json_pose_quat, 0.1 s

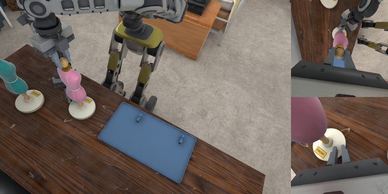R 503 -68 36, 51 46 -73, 68 -74 0, 13. L 504 -15 323, 0 0 -100, -99 15 0, 27. Base. Camera 794 389 794, -52 -17 -84, -43 90 8
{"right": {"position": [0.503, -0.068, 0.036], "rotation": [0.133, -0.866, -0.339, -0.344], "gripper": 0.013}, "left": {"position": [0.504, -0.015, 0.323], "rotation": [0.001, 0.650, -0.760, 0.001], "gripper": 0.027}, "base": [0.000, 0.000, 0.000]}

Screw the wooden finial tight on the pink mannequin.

{"right": {"position": [0.503, -0.068, 0.028], "rotation": [0.131, -0.868, -0.338, -0.338]}, "left": {"position": [0.506, -0.015, 0.322], "rotation": [0.001, 0.448, -0.894, 0.001], "gripper": 0.000}}
